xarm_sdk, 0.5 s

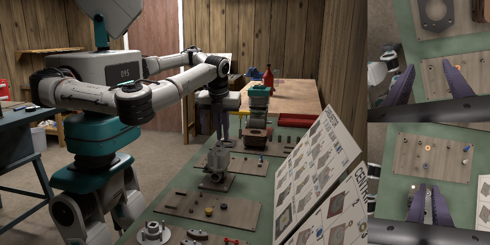R 472 79 147, -1 33 -94, 100 3 0, 12. L 372 264 96, 0 0 -100, 100 3 0, 58. Base. Camera 732 -863 480, -38 88 -28, 92 39 -3
right.set_servo_cartesian([472.1, 78.7, 147.3, -179.9, -19.5, 91.5])
right.set_gripper_position(82)
left.set_servo_cartesian([372.1, 264.3, 95.8, 179.9, 0.1, 91.7])
left.set_gripper_position(383)
base.move(0.0, 0.0, 0.0)

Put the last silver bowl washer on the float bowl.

right.set_servo_cartesian([472.3, 78.5, 127.1, -180.0, -19.4, 91.5])
right.set_gripper_position(73)
left.set_servo_cartesian([372.1, 264.2, 95.7, 179.8, 0.1, 91.7])
